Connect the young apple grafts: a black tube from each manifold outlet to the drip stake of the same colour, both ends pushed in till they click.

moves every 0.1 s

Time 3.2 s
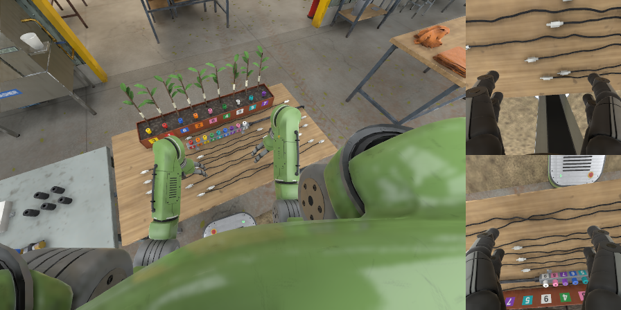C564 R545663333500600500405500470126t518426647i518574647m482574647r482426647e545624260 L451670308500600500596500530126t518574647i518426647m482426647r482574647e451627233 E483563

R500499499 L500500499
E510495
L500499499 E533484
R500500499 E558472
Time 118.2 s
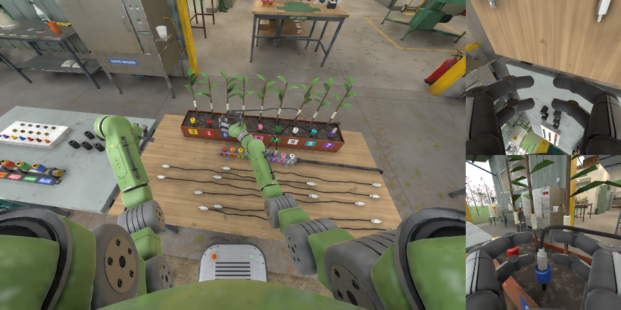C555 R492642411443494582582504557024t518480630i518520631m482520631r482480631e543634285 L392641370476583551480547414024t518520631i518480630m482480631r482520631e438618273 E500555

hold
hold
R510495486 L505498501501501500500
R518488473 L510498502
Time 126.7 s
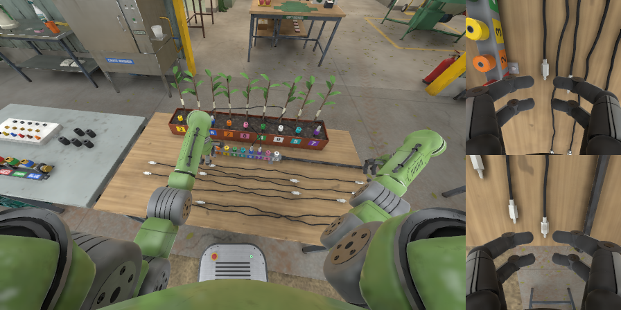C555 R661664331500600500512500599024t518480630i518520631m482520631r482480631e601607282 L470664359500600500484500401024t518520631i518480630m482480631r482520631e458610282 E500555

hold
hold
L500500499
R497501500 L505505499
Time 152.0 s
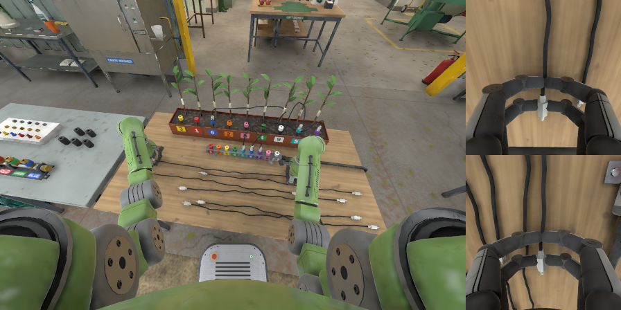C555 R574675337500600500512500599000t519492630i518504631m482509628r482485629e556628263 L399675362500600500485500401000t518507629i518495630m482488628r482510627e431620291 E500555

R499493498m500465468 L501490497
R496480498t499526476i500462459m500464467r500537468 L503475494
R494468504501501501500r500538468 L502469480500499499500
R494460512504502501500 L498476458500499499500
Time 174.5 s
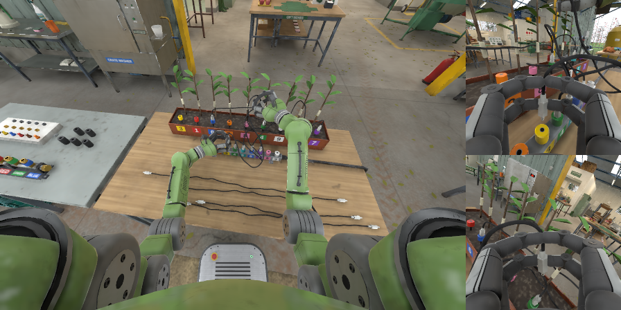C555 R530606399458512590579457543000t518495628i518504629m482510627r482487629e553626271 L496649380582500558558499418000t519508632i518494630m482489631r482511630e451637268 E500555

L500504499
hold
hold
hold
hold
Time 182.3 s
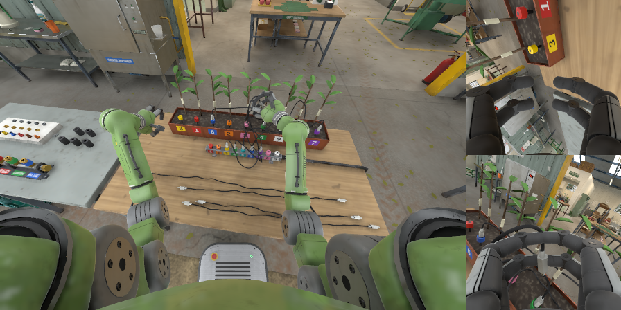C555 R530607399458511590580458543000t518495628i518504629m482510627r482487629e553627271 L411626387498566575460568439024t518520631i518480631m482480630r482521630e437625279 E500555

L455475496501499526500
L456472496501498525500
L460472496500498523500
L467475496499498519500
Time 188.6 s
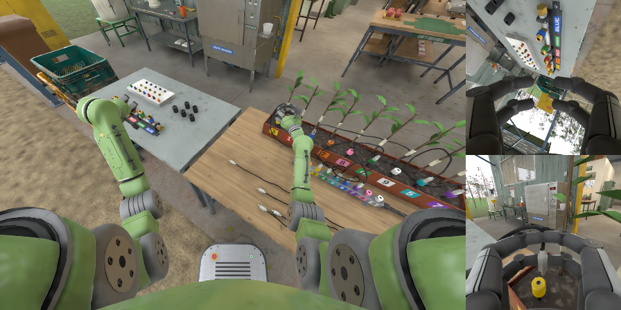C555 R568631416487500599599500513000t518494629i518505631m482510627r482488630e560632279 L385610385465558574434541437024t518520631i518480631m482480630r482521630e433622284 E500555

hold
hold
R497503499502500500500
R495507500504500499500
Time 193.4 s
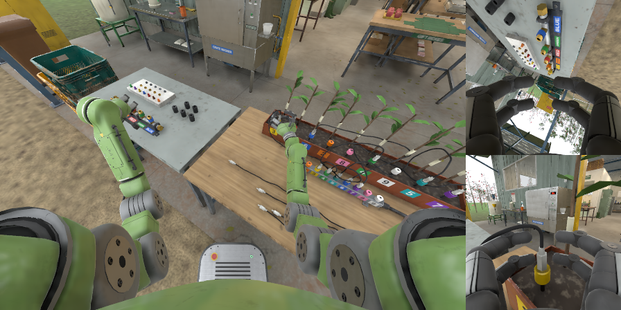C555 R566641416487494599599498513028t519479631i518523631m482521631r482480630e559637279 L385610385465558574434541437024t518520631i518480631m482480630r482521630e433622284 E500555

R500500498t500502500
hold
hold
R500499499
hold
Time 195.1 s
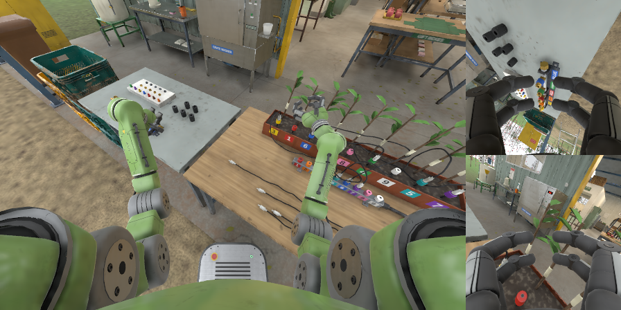C555 R584609397491506599588454511024t519480631i518520631m482521631r482480630e561632268 L408632386483579559448543426024t518520631i518480631m482480630r482521630e438621285 E500555

R536500488493504475500 L524519497492499493500
R538501487492504475500 L524519497492499493500
R540501485491505475500 L525520495492499493500
R542501483491505476500 L524518494492498493500
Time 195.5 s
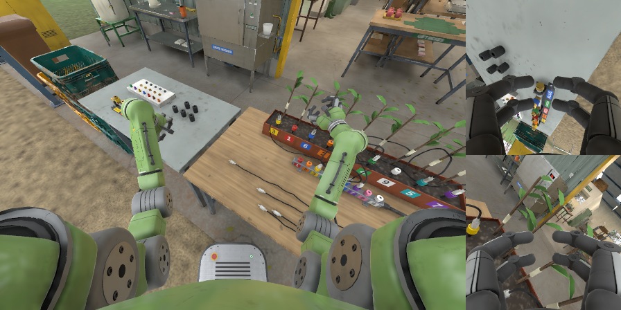C555 R600610392501519598566426513024t519480631i518520631m482521631r482480630e565630269 L418640384490587549454539421024t518520631i518480631m482480630r482521630e441620286 E500555

R543502480489505476500 L524518493491498494500
R545502478488505477500 L525517493491498494500
R546501476487506477500 L525517492490498495500
R547501473486506478500 L525518491490498495500
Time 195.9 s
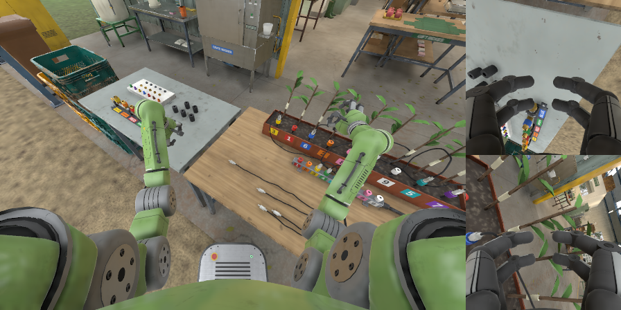C555 R620612383517533593540412524024t519480631i518520631m482521631r482480630e569628269 L429648381496593536459531414024t518520631i518480631m482480630r482521630e444619288 E500555

R548501470485506479500 L524517490490498496500
R549500467484507480500 L524516489490498496500
R549499463484507480500 L524515489489498497500
R548498461483507482500 L524515488489497497500
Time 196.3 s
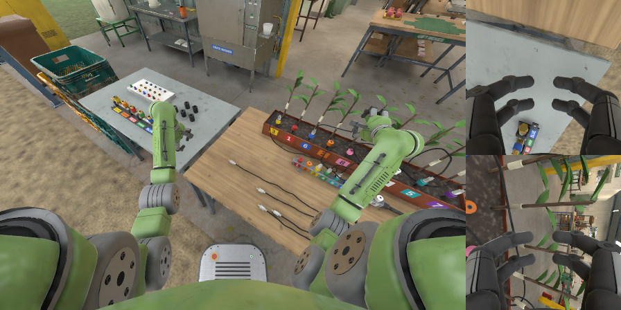C555 R641613368536545582517411542024t519480631i518520631m482521631r482480630e574626269 L439655376499598522463520409024t518520631i518480631m482480630r482521630e447617289 E500555

R546497459483508483500 L523514487489497498500
R544496457482508485500 L521513488490498499500
R541495456482508486500 L518511489491498499500
R537493456483508488500 L516509489492498499500
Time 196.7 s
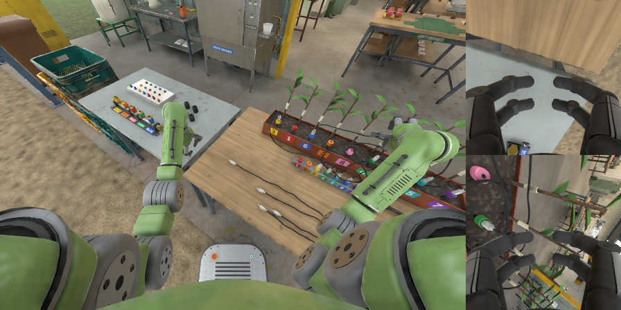C555 R658611352552553567505420560024t519480631i518520631m482521631r482480630e579623268 L447660372500600509466509406024t518520631i518480631m482480630r482521630e450615291 E500555

R531494460485507490500 L514508490493498500500
R524495466488506493500 L512506492494499500500
R516496477492505495500 L507504494496499500500
hold
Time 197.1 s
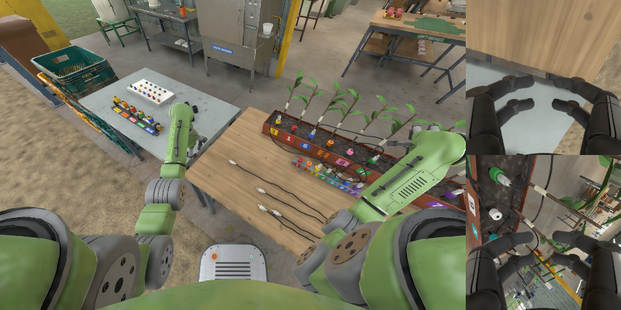C555 R669610338564557552502432573024t519480631i518520631m482521631r482480630e582621267 L452663368500600500469500405024t518520631i518480631m482480630r482521630e452614292 E500555

R500499497 L500500498
R498499499500500500500
hold
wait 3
L498500499
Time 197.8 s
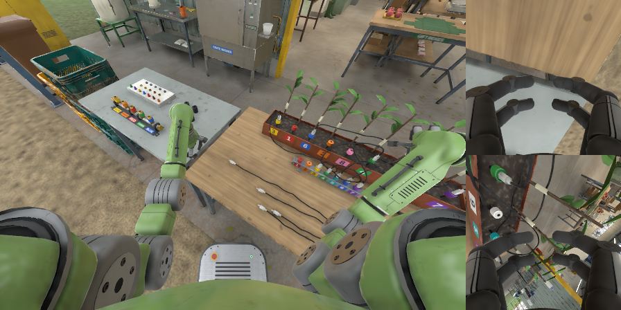C555 R669610337564557551502432573024t519480631i518520631m482521631r482480630e582621267 L452663368500600500469500405024t518520631i518480631m482480630r482521630e452614292 E500555

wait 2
L499500499
hold
B500500499
B497499490
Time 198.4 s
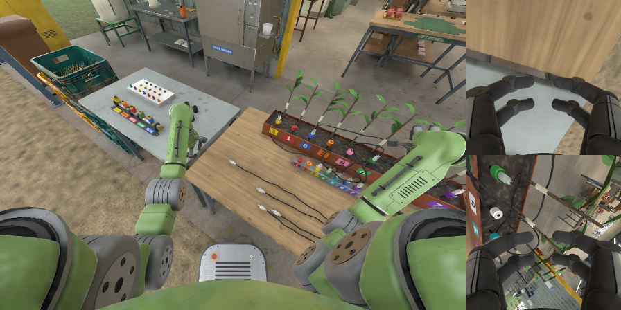C555 R669610338564557551502432573024t519480631i518520631m482521631r482480630e582621267 L452663368500600500469500405024t518520631i518480631m482480630r482521630e452614292 E500555

B493498474
B488497457
B484496443
B482496435
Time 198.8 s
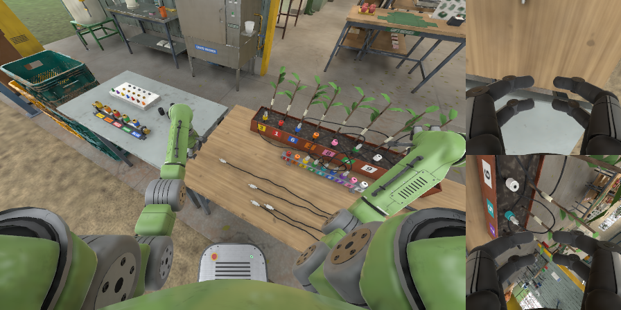C555 R669610337564557551502432573024t519480631i518520631m482521631r482480630e582621266 L452664368500600500469500405024t518520631i518480631m482480630r482521630e452614291 E500555

B482496434
B483496439
B486497450
B491498465
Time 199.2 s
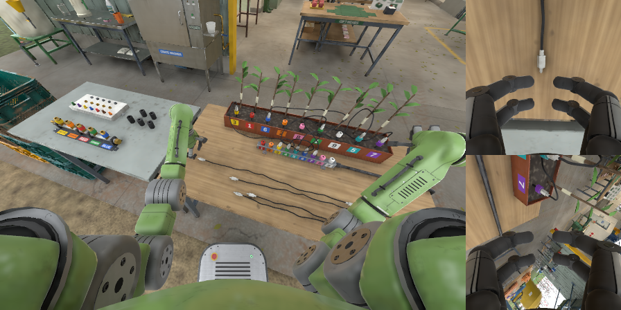C555 R669610338564557552502432573024t519480631i518520631m482521631r482480630e581621268 L451663369500600500469500405024t518520631i518480631m482480630r482521630e451614293 E500555

B496499484
hold
hold
hold
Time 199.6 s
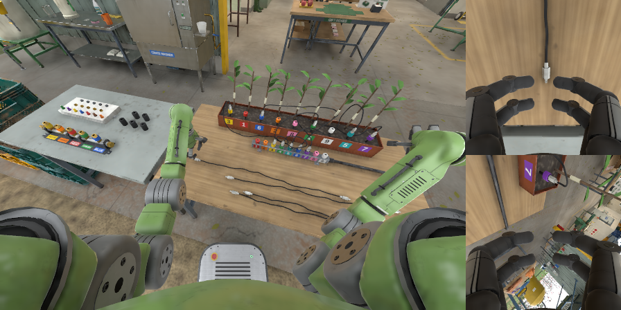C555 R669610338564557551502432573024t519480631i518520631m482521631r482480630e582621267 L451664368500600500469500405024t518520631i518480631m482480630r482521630e452614292 E500555

L500498498500500500500
hold
L500499498
hold
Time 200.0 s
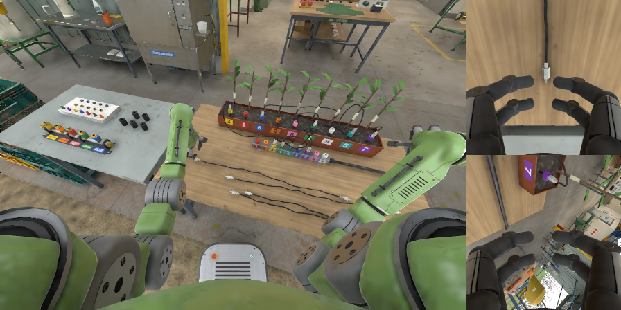C555 R669610337564557551502432573024t519480631i518520631m482521631r482480630e582621267 L452663368500600500469500405024t518520631i518480631m482480630r482521630e452614292 E500555

hold
hold
hold
R495510492496500505500
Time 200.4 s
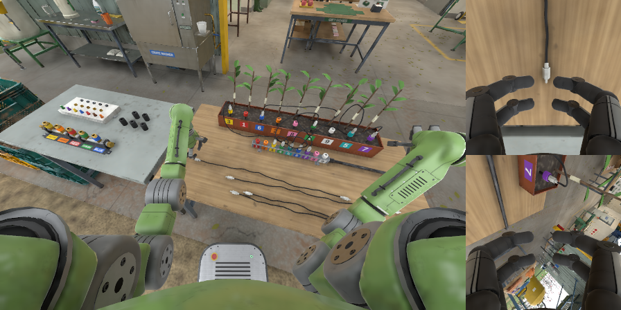C555 R669610337564557551502432573024t519480631i518520631m482521631r482480630e582621267 L452664368500600500469500405024t518520631i518480631m482480630r482521630e452614292 E500555

R489523486492500510500
R481533481488499514500
R474536478486498516500 L498499499
R467536476484497517500
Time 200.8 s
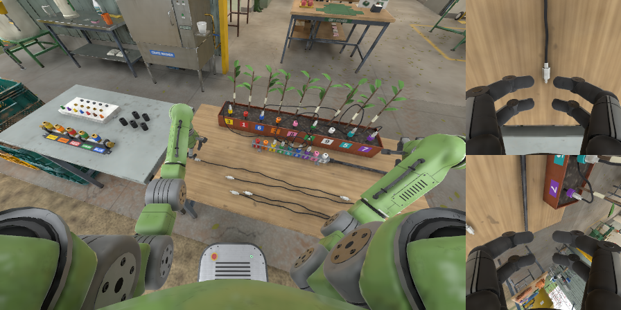C555 R662623330552575542512445583024t519480631i518520631m482521631r482480630e580620265 L451663368500600500469500405024t518520631i518480631m482480630r482521630e452614292 E500555

R463534475483495517500
R461531474482494516500 L498500498
R461530473481494515500
R466535474482496516500
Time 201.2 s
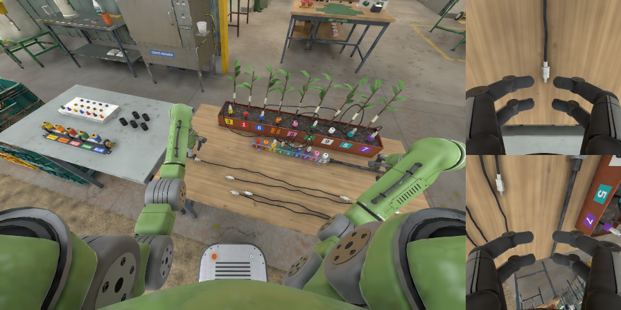C555 R646637320531592524515470594024t519480631i518520631m482521631r482480630e576618263 L451663368500600500469500405024t518520631i518480631m482480630r482521630e452614292 E500555

R473541477484499517500 L499499499
R480545484487503517500 L499499499500499500500
R485545490490507515500
R489538494493508512500
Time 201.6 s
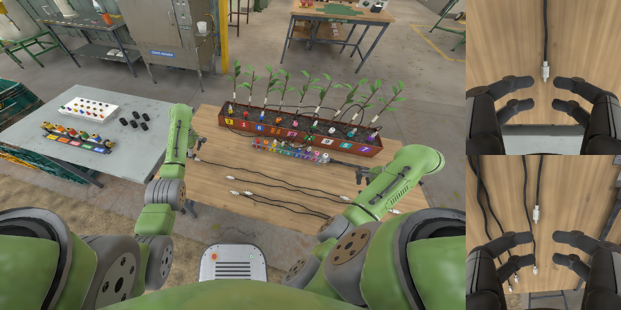C555 R637655312509599505523493597024t519480631i518520631m482521631r482480630e575617262 L451663368500600500470500405024t518520631i518480631m482480630r482521630e452614292 E500555

R493528497495507509500
R496515498497504506500
hold
hold
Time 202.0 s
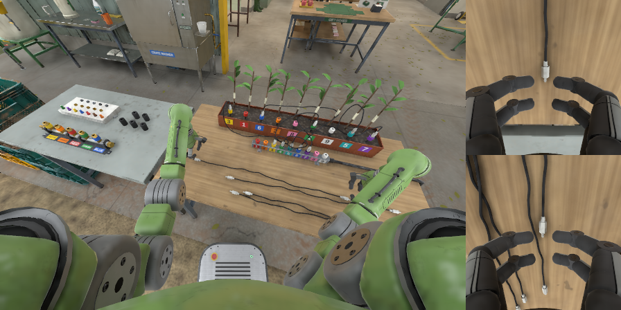C555 R634663311500600500529500596024t519480631i518520631m482521631r482480630e576617264 L451663368500600500470500405024t518520631i518480631m482480630r482521630e451614292 E500555

hold
R499499499
R498501500 L499500499
R491509502500502499500 L502503498
R483518504500503499500 L506507496
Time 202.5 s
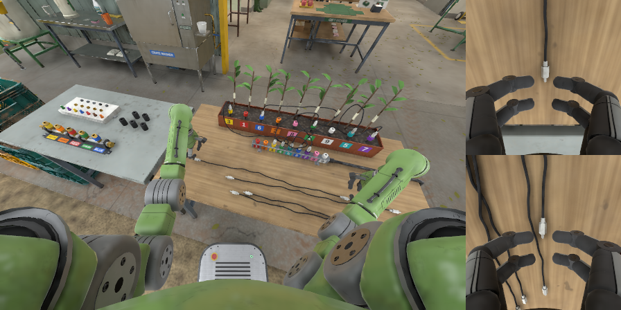C555 R633665312500600500530500595024t519480631i518520631m482521631r482480630e575618263 L451664368500600500470500405024t518520631i518480631m482480630r482521630e452614292 E500555

R481525504500503500500 L509510495
R484528504501502500500 L511511495500499499500
R491525503 L511513495
R497519501 L511515495500499500500
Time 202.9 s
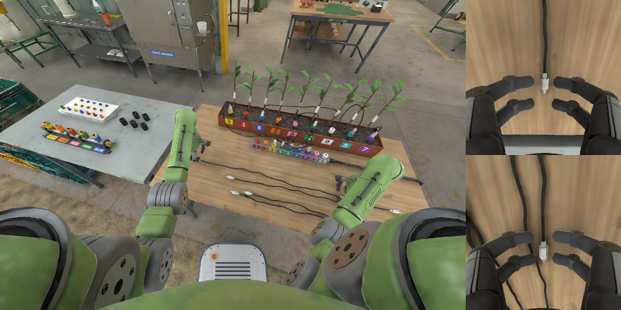C555 R627676314500600500533500594024t519480631i518520631m482521631r482480630e571623261 L456669366500600500470500404024t518520631i518480631m482480630r482521630e453616290 E500555

R501511503500497500500 L508516496
R502506505500495500500 L504516497
R502501507500494500500 L501517498
R501500506500495500500 L499518499
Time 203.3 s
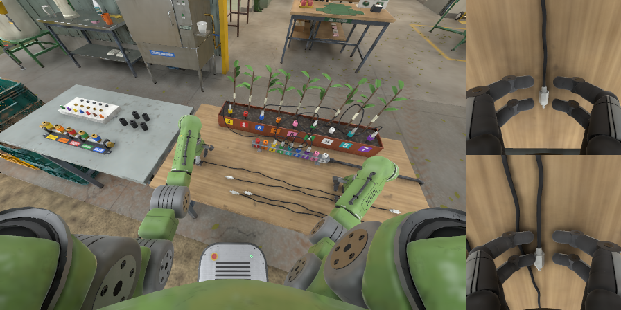C555 R628679316500600500528500596024t519480631i518520631m482521631r482480630e572624263 L458676365500600500471500404024t518520631i518480631m482480630r482521630e454619288 E500555

R500503503 L499516499
R500507500 L499513499
R500507499501500499500 L500509499
R499506498 L500506499
